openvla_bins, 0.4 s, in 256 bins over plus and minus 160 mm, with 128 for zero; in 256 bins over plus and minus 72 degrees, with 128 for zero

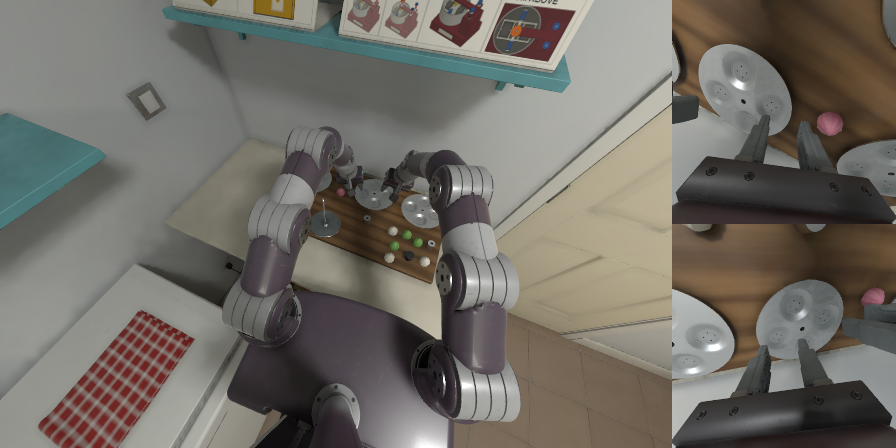R 209 -136 881, -13 19 97, -96 -27 -7, 39. L 78 -153 919, 27 28 92, -96 1 28, 40. Base. Head 18 57. Camera 765, 0 -54 -84

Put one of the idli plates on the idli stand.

146 122 144 135 125 126 106 132 128 131 128 127 127 108 128 128 128 128 128
